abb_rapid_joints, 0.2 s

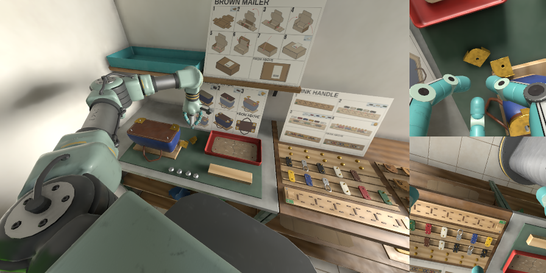R joints 112 72 -81 127 -120 140 95, 330 -349 1117, 0 0 -100, 0 100 0, 142, tips 0 -82 147, 71 41 147, -71 41 147. L joints 88 53 -90 89 123 -111 101, 525 365 940, -3 5 -100, -87 -49 0, 22, tips 0 20 146, 16 -9 146, -16 -10 146. Torso joints 371. Base. Camera 95 39 1406, 59 35 -72, 50 -86 0
T_ROB_R: MoveAbsJ [112.1,72.2,-81.2,126.6,-120.3,140.4,94.7], vmax, fine, tool0;
T_ROB_R: g_MoveTo 142.1;
T_ROB_R: Set_thumb [0.0,-81.8,146.7];
T_ROB_R: Set_index [70.7,40.8,146.7];
T_ROB_R: Set_middle [-70.7,40.8,146.7];
T_ROB_L: MoveAbsJ [88.0,53.1,-90.1,88.8,123.3,-111.2,101.5], vmax, fine, tool0;
T_ROB_L: g_MoveTo 22.0;
T_ROB_L: Set_thumb [0.0,19.8,146.1];
T_ROB_L: Set_index [15.7,-9.2,146.0];
T_ROB_L: Set_middle [-16.3,-9.7,145.8];
Set_torso [370.9];
Set_base [0.0,0.0,0.0];

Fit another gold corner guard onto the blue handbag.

T_ROB_L: MoveAbsJ [81.1,51.7,-91.8,87.8,113.1,-101.2,112.7], vmax, fine, tool0;
T_ROB_L: g_MoveTo 6.7;
T_ROB_L: Set_thumb [0.0,13.0,143.4];
T_ROB_L: Set_index [8.0,-4.5,142.4];
T_ROB_L: Set_middle [-8.6,-5.1,142.1];
